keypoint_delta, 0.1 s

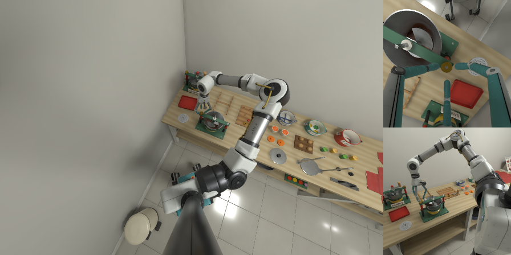R 77 873 524, 0 100 -1, -91 0 42, 40, tips 0 -27 200, 23 13 199, -23 13 199. Camera 1892, 0 92 40, 100 0 0

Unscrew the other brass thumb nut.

R501509499503501499496500504t500500500i499501500m500500500
